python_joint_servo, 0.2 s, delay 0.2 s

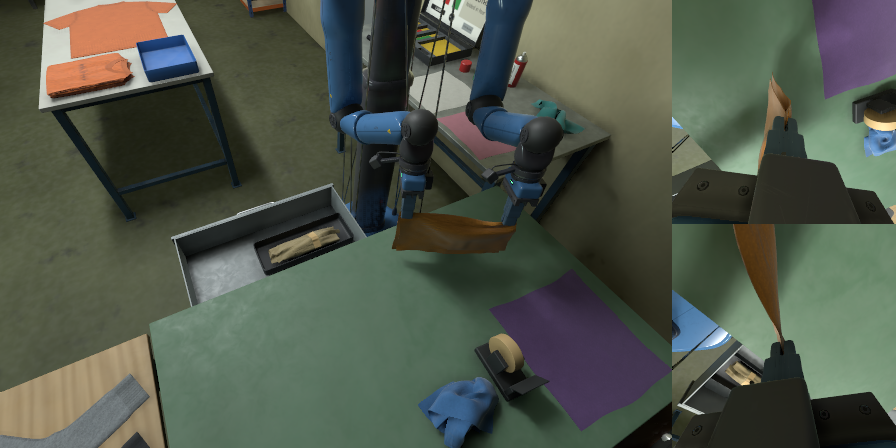R joints -17 1 123 -6 -111 -58, 441 -126 344, 22 -3 -98, 93 -30 22, 3. L joints -14 11 109 -2 -108 86, 516 115 344, 21 -2 -98, 93 -30 21, 3. Torso joints 800. Base. Camera 955 -440 1007, -61 15 -78, 23 97 2
right.servo_j([-0.299, 0.009, 2.142, -0.098, -1.946, -1.005])
right.gripper.move(0.003)
left.servo_j([-0.240, 0.199, 1.905, -0.032, -1.891, 1.494])
left.gripper.move(0.003)
torso.move(0.800)
base.move(0.000, 0.000, 0.000)

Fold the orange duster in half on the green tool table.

right.servo_j([-0.264, -0.065, 2.231, -0.106, -1.955, -0.834])
right.gripper.move(0.005)
left.servo_j([-0.310, 0.281, 1.793, -0.027, -1.846, 1.352])
left.gripper.move(0.005)
